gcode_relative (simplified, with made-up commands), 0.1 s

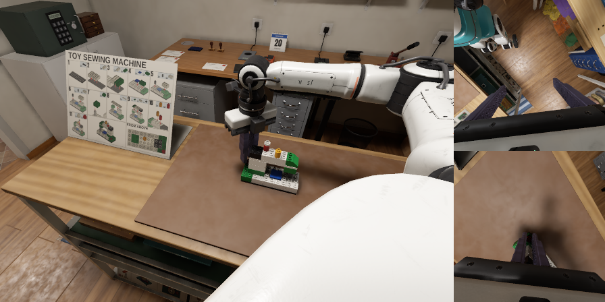R 426 -416 915, 0 -1 -100, -29 -96 1, 14. L 331 377 1275, 0 0 -100, 0 100 0, 128. Base. Head -43 43. Camera 130 -56 1371, 54 -50 -68, -68 -73 0

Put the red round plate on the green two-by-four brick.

T1 G91 G1 X0.0 Y0.0 Z-3.0 A0.0 B0.0 C0.0 S5.3
